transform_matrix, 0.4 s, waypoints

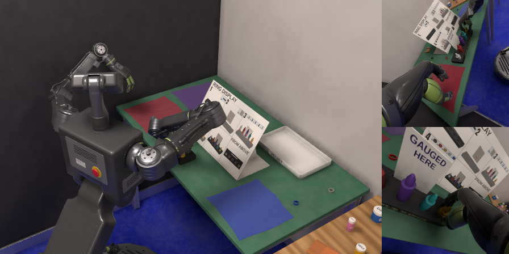R 416 -75 50, 7 -7 -99, 86 -50 10, 20, tips 15 29 124, 24 64 125, 6 65 125, -10 43 56, -22 42 51. L 484 341 207, -2 0 -100, -39 92 0, 36, tips 14 -22 124, 21 -72 125, 4 -73 125, -10 -38 59, -21 -38 54. Base. Camera -847 -1016 1347, 66 47 -59, 58 -81 1
right matrix: 0.500 0.863 0.075 0.416 0.866 -0.495 -0.071 -0.075 -0.025 0.101 -0.995 0.050; gripper: 0.020; thumb: 0.015 0.029 0.124; index: 0.024 0.064 0.125; middle: 0.006 0.065 0.125; ring: -0.010 0.043 0.056; little: -0.022 0.042 0.051
left matrix: -0.919 -0.393 -0.016 0.484 -0.393 0.919 -0.002 0.341 0.015 0.004 -1.000 0.207; gripper: 0.036; thumb: 0.014 -0.022 0.124; index: 0.021 -0.072 0.125; middle: 0.004 -0.073 0.125; ring: -0.010 -0.038 0.059; little: -0.021 -0.038 0.054
base: 0.000 0.000 0.000

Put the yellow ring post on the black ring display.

right matrix: 0.499 0.863 0.073 0.414 0.866 -0.495 -0.072 -0.074 -0.026 0.099 -0.995 0.049; gripper: 0.028; thumb: 0.015 0.025 0.124; index: 0.024 0.067 0.125; middle: 0.006 0.068 0.125
left matrix: -0.919 -0.393 -0.016 0.484 -0.393 0.920 -0.001 0.341 0.015 0.006 -1.000 0.207; gripper: 0.035; thumb: 0.014 -0.021 0.124; little: -0.021 -0.038 0.055
